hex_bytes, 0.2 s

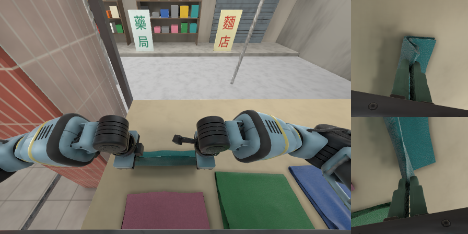R 89 434 214, 1 98 21, 0 -21 98, 4. L -150 433 213, 0 98 20, 0 -20 98, 4. Base. Head 0 45. Camera 1317, 0 71 71, 100 0 0

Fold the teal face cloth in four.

803737879800800800FFF80074386B800800800FFF800800800800800
